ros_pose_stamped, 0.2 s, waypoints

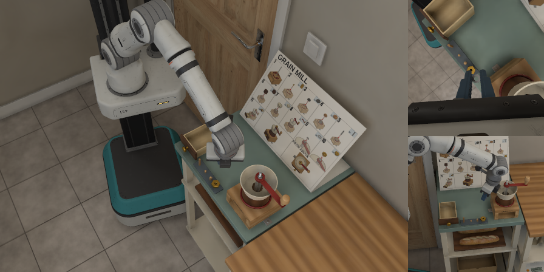R 560 232 162, -27 8 -96, 30 95 -1, 14. Base. Camera 1183 -17 1224, -56 17 -81, 28 96 0
pose: {position: {x: 0.5601, y: 0.2318, z: 0.1618}, orientation: {x: -0.153, y: -0.978, z: -0.017, w: 0.143}}
gripper: {position: 0.0142}
base: {forward: 0.0000, left: 0.0000, turn_left: 0.000}

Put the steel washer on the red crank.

pose: {position: {x: 0.6009, y: 0.2548, z: 0.1949}, orientation: {x: -0.288, y: -0.934, z: -0.060, w: 0.205}}
gripper: {position: 0.0005}
base: {forward: -0.0007, left: 0.0000, turn_left: 0.000}
